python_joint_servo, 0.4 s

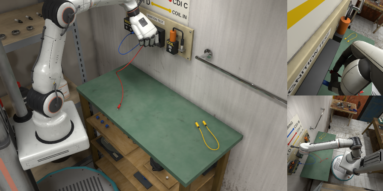R joints -31 21 83 -52 84 94, 655 256 283, 19 30 -94, 29 -93 -24, 0, tips 25 53 155, 26 77 157, 9 64 89, -14 61 80, -32 59 72. Torso joints 491. Base. Camera 67 -999 1049, 31 71 -63, 91 -41 -2
arm.servo_j([-0.544, 0.363, 1.454, -0.904, 1.467, 1.648])
arm.gripper.move(0.000)
arm.move_thumb(0.025, 0.053, 0.155)
arm.move_index(0.026, 0.077, 0.157)
arm.move_middle(0.009, 0.064, 0.089)
arm.move_ring(-0.014, 0.061, 0.080)
arm.move_little(-0.032, 0.059, 0.072)
torso.move(0.491)
base.move(0.000, 0.000, 0.000)

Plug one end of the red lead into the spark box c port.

arm.servo_j([-0.542, 0.373, 1.441, -0.905, 1.469, 1.645])
arm.move_thumb(0.031, 0.080, 0.138)
arm.move_index(0.032, 0.053, 0.140)
arm.move_little(-0.031, 0.059, 0.072)
